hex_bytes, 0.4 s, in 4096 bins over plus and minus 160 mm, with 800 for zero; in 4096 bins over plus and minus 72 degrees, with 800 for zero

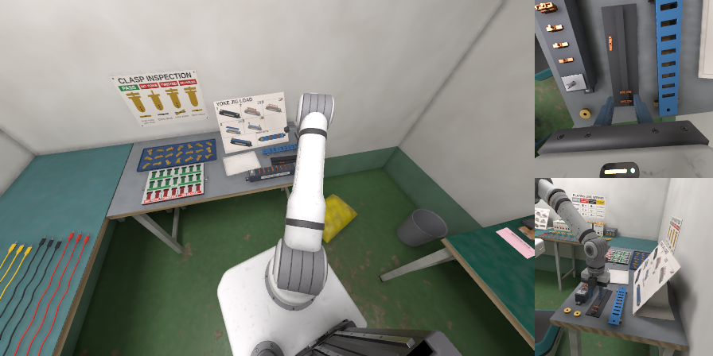R 183 691 776, -1 100 -1, -16 1 99, 35. Camera 766, 0 77 64, 100 0 0

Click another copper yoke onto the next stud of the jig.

7D980B937800800800AF9
